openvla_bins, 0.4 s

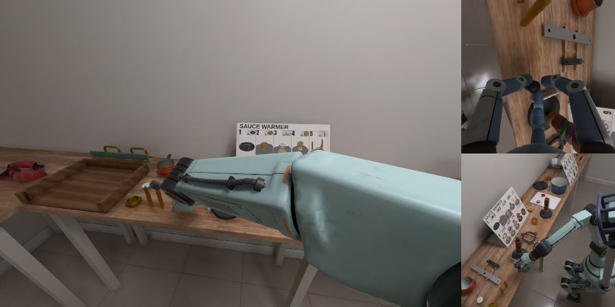R -147 160 529, -23 41 88, 66 -60 45, 19, tips 0 -19 146, 12 7 144, -17 10 146. Base. Camera 478, 0 -88 -47

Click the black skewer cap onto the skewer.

144 68 94 127 139 134 7 128 128 128 128 128 128 128 128 128 128 128 128
